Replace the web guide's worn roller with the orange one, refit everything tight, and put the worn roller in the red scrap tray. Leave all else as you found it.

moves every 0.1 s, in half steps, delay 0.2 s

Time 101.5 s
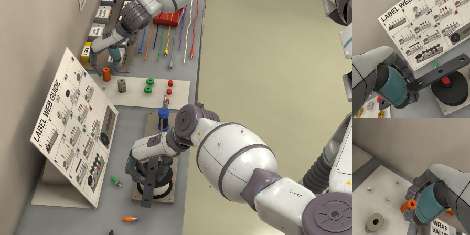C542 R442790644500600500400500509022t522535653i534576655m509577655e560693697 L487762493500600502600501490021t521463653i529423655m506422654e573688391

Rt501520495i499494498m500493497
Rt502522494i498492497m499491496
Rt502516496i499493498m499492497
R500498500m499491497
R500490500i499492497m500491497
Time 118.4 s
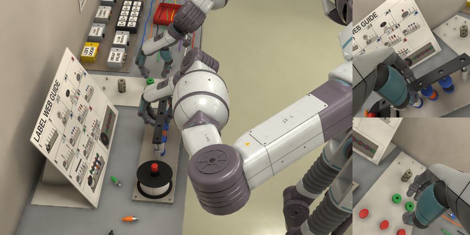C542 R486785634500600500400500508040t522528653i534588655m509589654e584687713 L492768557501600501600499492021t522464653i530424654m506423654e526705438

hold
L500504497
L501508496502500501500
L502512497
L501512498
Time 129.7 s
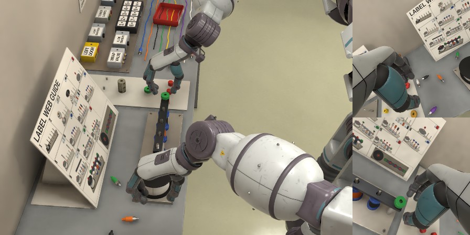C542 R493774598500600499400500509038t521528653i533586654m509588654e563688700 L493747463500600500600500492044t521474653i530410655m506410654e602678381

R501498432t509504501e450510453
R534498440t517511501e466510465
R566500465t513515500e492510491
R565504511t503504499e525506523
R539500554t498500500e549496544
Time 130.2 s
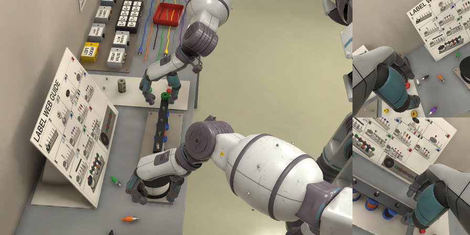C542 R494774584500600499400500508040t522528653i533587654m509588654e552690691 L492747462500600500600500492044t521474653i530410655m506410654e603678381

R514498580t496498500e563486555
R505504583m498489497e564486551
R470504558t499499500m499488497e531488525
R434502522i498489499m500497499e491490493
R433498478i500496500m500501501
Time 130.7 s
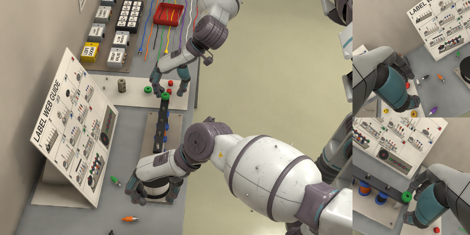C542 R500774597499600499400500508042t522529653i534594655m509588654e563689700 L492747463500600500600500492044t521474653i530410655m506410654e603678381

R461498449i500499500
R487500436i500501500
R501498432t509504500e449510452
R532498444t514512500e466510465
R564500467t509513499e492510491
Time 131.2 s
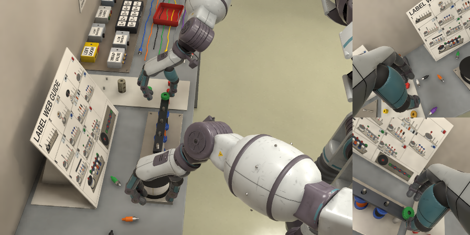C542 R491774590501600499400501508050t512517653i533587654m509587655e556689695 L492747463500600500600500492044t521474653i530410655m506410654e602678381

R567504512t501503500e525508523
R540500552e549496544
R515500578t497498500e565486554
R503504584t498499500m498488497e564486551
R468504559m499487497e531488525
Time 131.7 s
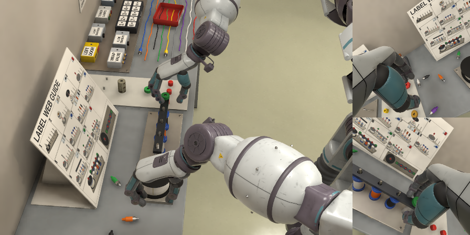C542 R500774589499600500400499508044t523529653i534588654m511599657e556690695 L492747462500600501600500492044t521474653i530410655m506410654e603678381

R433502523i498489499m500497499e491492495
R432496479i499496500m500501500e460496471
R461500449i500499500e450504457
R488502434i500501500e448510453
R501498432t509504501e450510453
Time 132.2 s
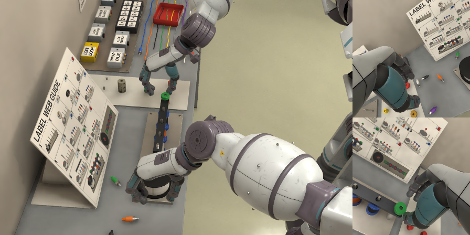C542 R491774596500600499400500509039t518527653i533586654m509587654e560688699 L492747463500600500600500492044t521474653i530410655m506410654e602678381

R533500442t515512500e466514468
R564500467t511514499e493514492
R567504512t502504499e525508523
R540500552t498499500e549496544
R515500578e565486554
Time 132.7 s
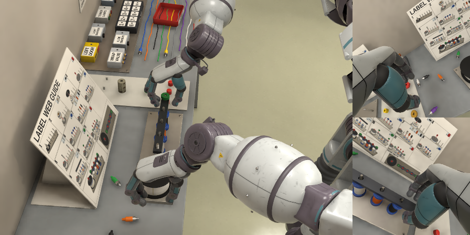C542 R499775583500600499400500508037t525530653i533587654m509587654e552690691 L492747462500600501600500492044t521474653i530410655m506410654e603678381

R504504582m498489498e564486551
R470502558m499488498e531488525
R433502523i498489499m500497500e491492495
R432498479i500496499m500501500e460496471
R461500449i500499500
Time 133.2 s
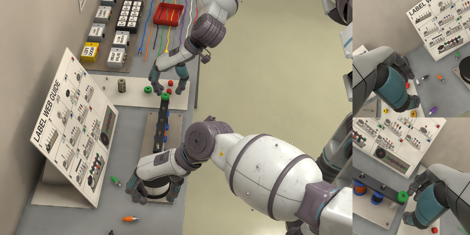C542 R497774599500600499400500508039t522528653i534589655m509586654e564688701 L493747463500600500600500492044t521474653i530410655m506410654e602678381

R488500434i500501500
R501498432t509504501
R532498444t514512501e468510467
R566502468t509514499e492508491
R566502514t502504499e525502523
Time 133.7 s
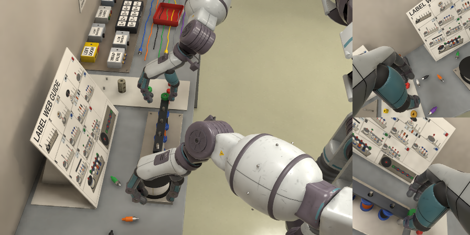C542 R491774586500600499400500508044t520523654i533587654m509588654e553689692 L493747463500600500600500492044t521474653i530410655m506410654e602678381

R540504552t498499500e549498544
R515500578e565486554
R508504583m498489498
R507504559m499488498
Ri498489499m500497500
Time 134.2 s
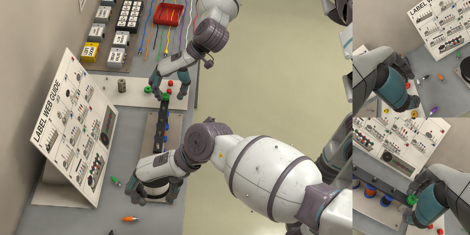C542 R500774593499600499400499508045t522529653i536596655m509592655e559689697 L492747462500600500600500492044t521474653i530410655m506410654e603678381

Ri499492499m500501500
Rm500502500
R494500498
R463498499
R430498495e467492477
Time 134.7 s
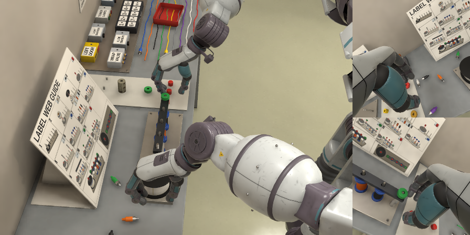C542 R501775599500600499400500509039t522528653i533587654m509588654e566688702 L492747463500600500600500492044t521474653i530410655m506410654e602678381

R433498475i501501500
R463500450i501503501
R487500436
R501498432t509505500e450508453
R532498444t514513500i500501500e466508468
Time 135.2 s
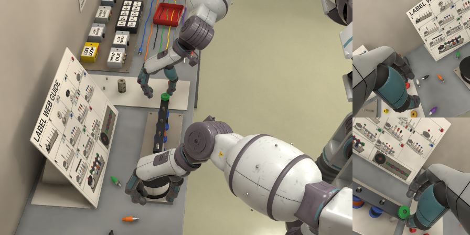C542 R490774593501600500400501509046t511520653i534586655m509588654e558688696 L492747463500600500600500492044t521474653i530410655m506410654e602678381

R564500467t509514499e493510492
R567506512t501503500e525508523
R540498552t498499500e549494544
R516500579e563486555
R504504582m498489498
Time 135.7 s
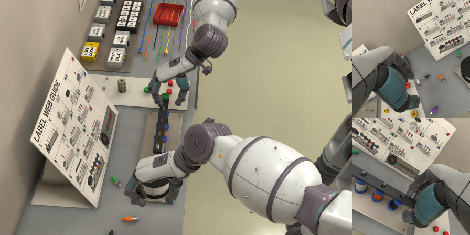C542 R500774585499600499400499508040t524530653i534588655m510594656e553690692 L492747462500600501600500492044t521474653i530410655m506410654e602678381

R468504556t499499500m499488497
R433502523i497489498m500497499
R434498481i499495499m500501500e459494468
R461500449i500499500e448498456
R487500433e446504452
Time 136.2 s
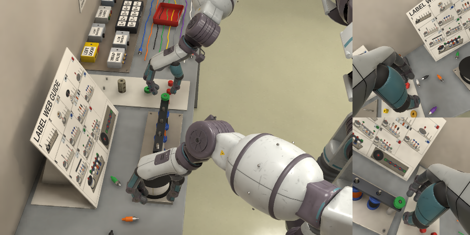C542 R493774599500600499400500509038t522528653i533587654m509586654e563688700 L493747463500600500600500492044t521474653i530410655m506410654e602678381

R501498432t509504500i500501500
R533498445t515512500i500501500
R566500468t510514499e493512492
R565502511t502504500
R539500551t498500500
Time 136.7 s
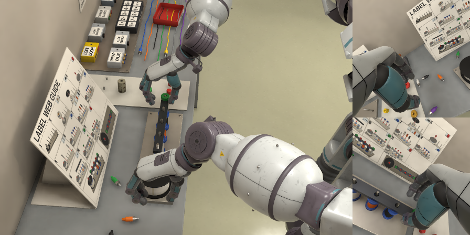C542 R494774584500600499400500509040t523528653i534588654m509588654e552689691 L492747462500600500600500492044t521474653i530410655m506410654e603678381

R515502578t497498501
R505504583m498489498e564484551
R470504558m499488498e530482524
R433502523i497488499m500497500e489488494
R432500479i499496499m500501500e458498469
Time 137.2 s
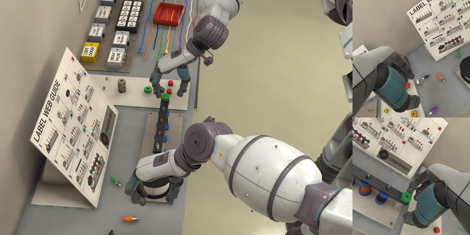C542 R500774597499600499400499508042t522528654i535594655m509588654e562688700 L492747463500600500600500492044t521474653i530410655m506410654e603678381

R461500449i500499500e448504459
R485496435502500501500e448506453
R501496432i500501500e450510453
R536496439t518509500i500501500e468514467
R564498458t519515499e488514486
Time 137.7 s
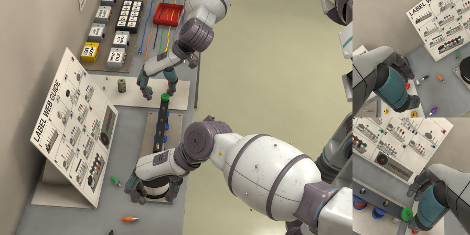C542 R490775591501600500400501508049t506518653i533587654m509588654e555687695 L492747463500600500600500492044t521474653i530410655m506410654e602678381

R541504489t504505499
R496506512t498500500
R477502533
R489502543
R500502536t499499500
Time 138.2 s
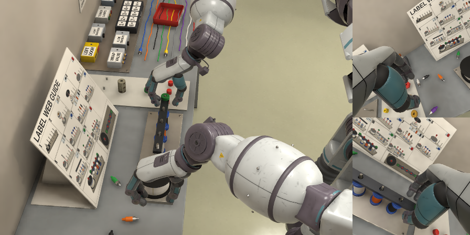C542 R496775585499600500400499509038t523530653i533588654m509588654e552690691 L492747462500600500600500492044t521474653i530410655m506410654e603678381

R502500520
R502500507
hold
hold
hold
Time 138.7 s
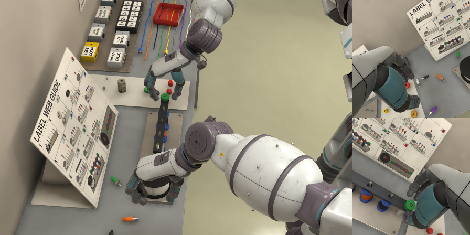C542 R496775591500600500400500509039t522528653i533588654m509588654e557689696 L492747462500600500600500492044t521474653i530410655m506410654e602678381

Ri500499500m500499500
Rt499504500i500496500m500496500
hold
Ri500496500m500496500
Rt500503500i500496500m500496500
Rt500503500i500496500m500496500
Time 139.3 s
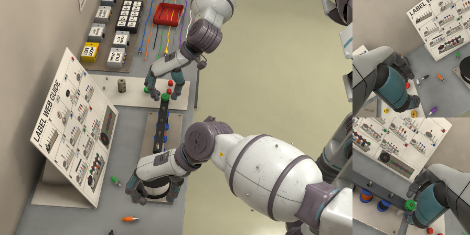C542 R496775591500600500400500509033t521531653i533585654m509585654e557689696 L492747463500600500600500492044t521474653i530410655m506410654e602678381

Rt500503500i500496500m500496500
Rt500503500i500496500m500496500
Rt500503500i500496500m500496500
Rt500499500i500496500m500495500
Rt500503499i500498499m500498499
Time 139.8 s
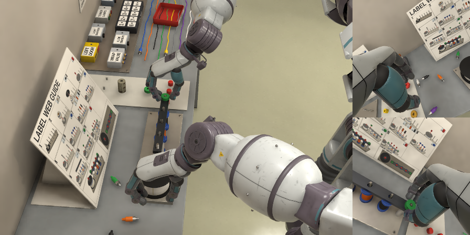C542 R496775591500600500400500509024t521535653i533579654m509579654e557689696 L492747463500600500600500492044t521474653i530410655m506410654e602678381

Rt502517496i499493498m500493497
Rt503530490i498488495m499488494
Rt504534487i498485494m499485493
Ri498484495m499484493
R499498502500508500500t504532488
R497498500500518500500e487500487
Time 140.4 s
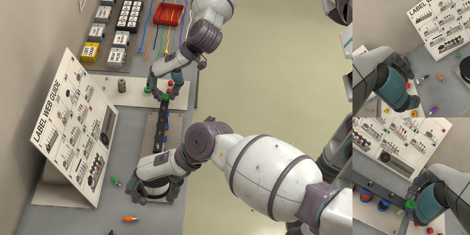C542 R496775591500600500400500509018t521538652i534576654m508577654e557689696 L492747463500600500600500492044t521474653i530410655m506410654e602678381

R497500500500522500500i497484494
R497500500500522500500
R499500502501522498500
R499498502501524498500
R499500502502524501500
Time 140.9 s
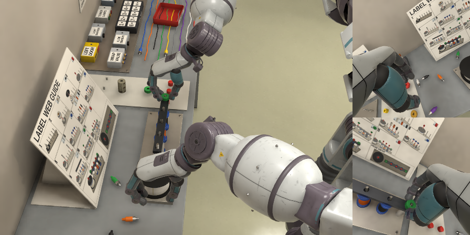C542 R496775591500600499403500523017t519538652i535574654m508577654e555690693 L492747462500600500600500492044t521474653i530410655m506410654e602678381

R499500502502522501500t509532488e479504481
R499498502501518498500
R499498502501512498500
R499498502500510500500
R499498502500508500500t511533488
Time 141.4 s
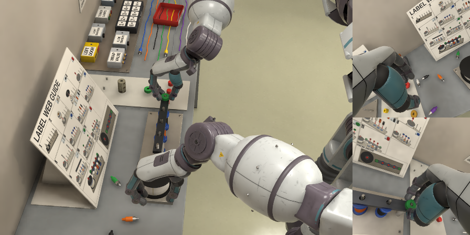C542 R496775591500600500408500540017t517538652i535574654m508576654e550692689 L492747462500600500600500492044t521474653i530410655m506410654e602678381

R499498502500508500500
R499498502500508500500
R499500502500510500500
R499498502500510500500
R499498502502508501500t512533487i496485494
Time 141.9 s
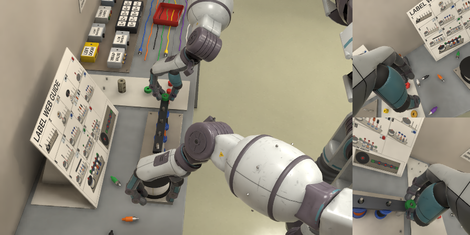C542 R496775591500600499411500546017t518538652i535574654m508576654e549693688 L492747462500600500600500492044t521474653i530410655m506410654e602678381

R499500502501508498500
R499498502501508498500
R499498502500510500500
R499498502500510500500
R499498502500510500500
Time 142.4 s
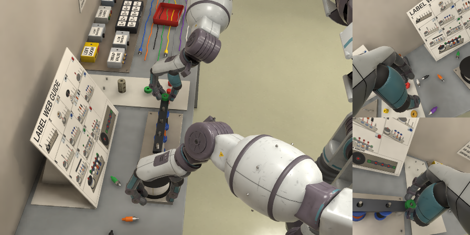C542 R496775591500600500414500552017t519538652i535575654m508576654e548694686 L492747462500600500600500492044t521474653i530410655m506410654e602678381

R499498502500508500500t513533487i495484494
R500500500500498500500
hold
hold
hold
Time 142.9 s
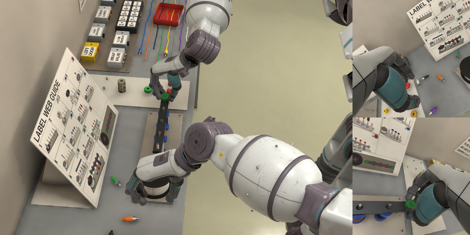C542 R496775591500600500416500554017t520538653i534575654m508576654e547695685 L492747462500600500600500492044t521474653i530410655m506410654e602678381

hold
Rt508522493i498489496m500490496
Rt502505499i499497499m500497499
Rt500499500i500501500m500501500
hold
Rt501500500i500501500m500501500
Rt501500500
Rt501497500i499503500m500504500
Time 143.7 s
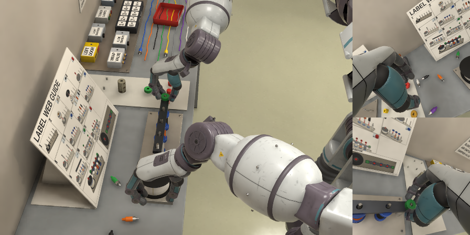C542 R496775591500600500416500554022t519536653i534578655m508578654e548695685 L492747463500600500600500492044t521474653i530410655m506410654e602678381

Rt502493500i499508500m500508500
Rt502491500i499512500m501512500
Rt501494500i500509500m501507500
Rt501498500i500503500
Rm500499500
R499492502m500499500
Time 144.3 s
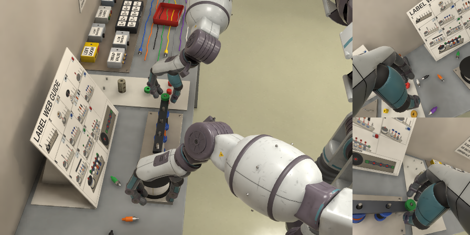C542 R496775591500600500416500554041t521527653i533589655m509589654e548695685 L492747463500600500600500492044t521474653i530410655m506410654e602678381

R498472506
R496454515500496500500
R490456528500486500500e528462535
R486470547500476500500e546462552
R477486568500470500500e569468567
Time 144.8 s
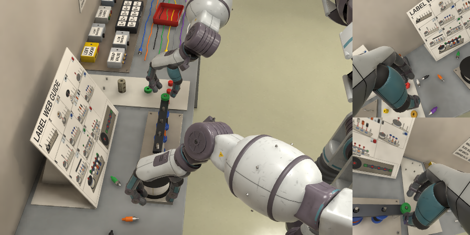C542 R495769593500600500415500552041t521527653i533589655m509588654e549693687 L492747462500600500600500492044t521474653i530410655m506410654e602678381

R474498579498464499500e584476571
R471502579497462500500e587478567
R477512571499462502500e577486554
R481522559499466502500
R481534549499474502500
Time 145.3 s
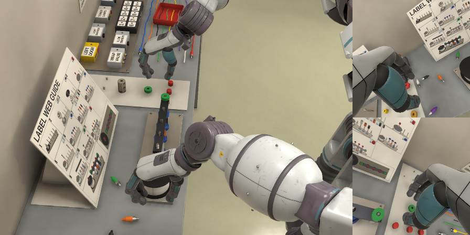C542 R489767610501600500403500525041t521527653i533589655m509588654e565685702 L492747463500600500600500492044t521474653i530410655m506410654e603678381

R485558542498486499500
R488574534
R494572518e503526500
R498554506499500502500e498518496
R500528500
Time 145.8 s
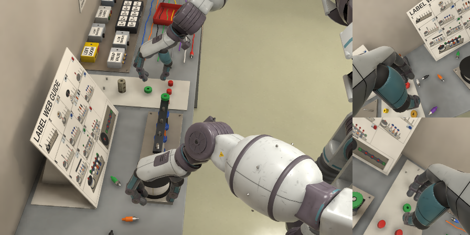C542 R486780621501600500401501510041t521527653i533589655m509588654e575687709 L492747463500600500600500492044t521474653i530410655m506410654e602678381

hold
hold
hold
R484510513
R469524524500498503500
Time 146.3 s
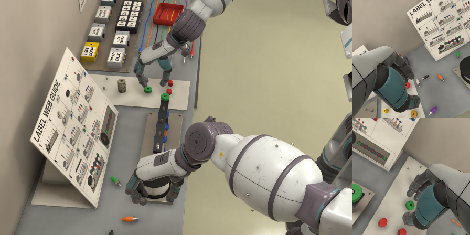C542 R486785622501600500400501510041t521527653i533589655m509588654e575690708 L492747462500600500600500492044t521474653i530410655m506410654e602678381

R467538525
R478546518
R490540510
R498530503e492510494
R501516498
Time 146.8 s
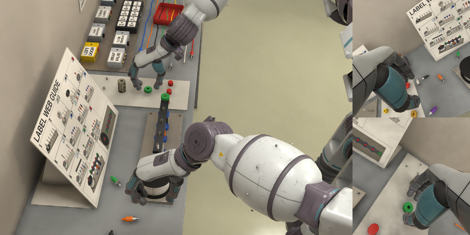C542 R480793626500600500400500509041t521527653i533589655m509588654e574693707 L492747463500600500600500492044t521474653i530410655m506410654e602678381

hold
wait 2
R500502500t500501500i500498500m500499500
R500504500t500504500i500495500m500495500
Ri500495500
Rt500504500i500495500m500495500
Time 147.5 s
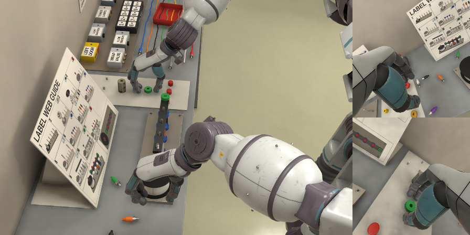C542 R480796626499600500400499509040t521527653i533588655m509588654e573694706 L492747463500600500600500492044t521474653i530410655m506410654e602678381

R499502502t500504500i500495500m500495500
Rt500504500i500495500m500495500
Rt500505500i500495500m500495500
Rt500506500i500495500m500495500
Rt500507500i500495500m500495500
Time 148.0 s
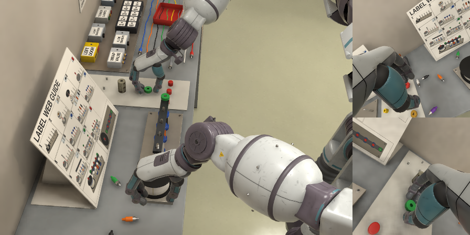C542 R480796626500600500400500509030t521529653i533580655m509580654e573694706 L492747462500600500600500492044t521474653i530410655m506410654e602678381

Rt500508500i500494500m500495500
Rt500508499i500494500m500495500
Rt501509498i500498499m500498499
R499500502t502517495i499495497m500495497
R499494502t503526492i498491496m499492495
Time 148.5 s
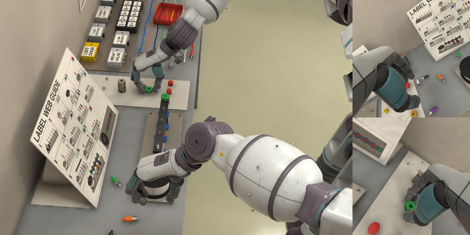C542 R480796626500600500400500509022t521531654i534573655m509573655e573694706 L492747462500600500600500492044t521474653i530410655m506410654e602678381

R499472502t502526492i498488496m499489495
R500450500t502524493i498487496
R501428496
R505418491e505460509
R505416478
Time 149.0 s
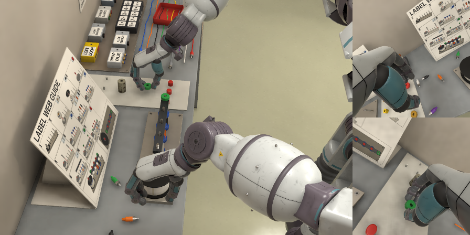C542 R480791626499600500400499509018t521536653i534574655m508574654e575692707 L492747463500600500600500492044t521474653i530410655m506410654e602678381

R505422465
R506434444
R508448425e454482474
R510470406e437490460
R511484396e427500450
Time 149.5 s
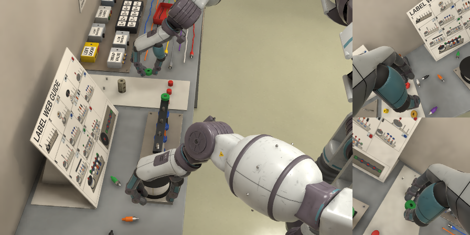C542 R481770619499600500400499509018t521535653i535574655m508574654e574684708 L492747463500600500600500492044t521474653i530410655m506410654e602678381

R512494392e424508442
R514500392e423512436
R513498390e423512429
R514500392501500498500e424514425
R513500393e427514422
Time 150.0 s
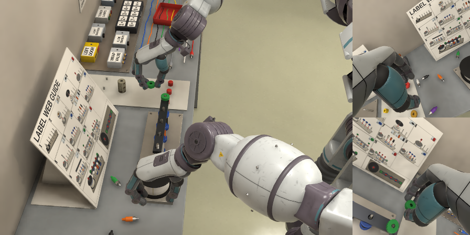C542 R484766593499600500400499509018t521535653i535574655m508574654e556685695 L492747462500600500600500492044t521474653i530410655m506410654e602678381

R513502393e431516417
R513500390e434514412
R513500390i497487495e438514408
R512500392e442514406
R512500395e446514404
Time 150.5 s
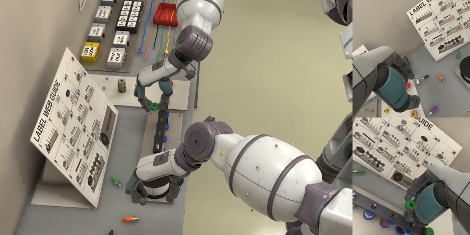C542 R487766565500600500400500509018t521535653i535574655m508574654e537688674 L492747463500600500600500492044t521474653i530410655m506410654e602678381

R513500400e454512407
R511504412e463514417
R507512439
R505522465
R502518488499498502500
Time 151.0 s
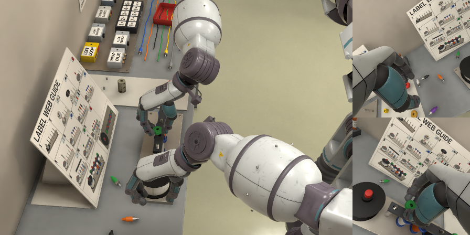C542 R490766539500600500400500509018t521535653i534573655m508574654e524692651 L492747462500600500600500492044t521474653i530410655m506410654e602678381

hold
hold
hold
R501502498
R500504497
